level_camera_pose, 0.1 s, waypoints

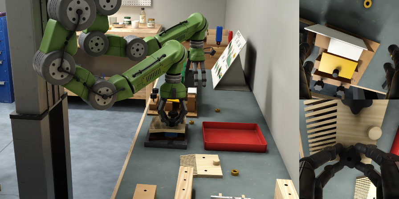R 88 530 1327, 0 100 0, 100 0 2, 17, tips 19 -17 147, 18 17 146, -18 17 146, -18 -18 146. L 210 476 1689, 0 100 0, 20 0 -98, 126, tips 18 74 147, 18 -74 147, -18 -74 147, -18 74 147. Base. Camera 620, 0 32 95, 100 -1 0
R522633582500600500600500502017t500500500i500500500m500500500r500500500 L553619672500600500520500402126t500500500i500500500m500500500r500500500 B500500500

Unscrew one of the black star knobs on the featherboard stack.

R522633582500600500592500540013t499506498i500494498m500492498r500508498
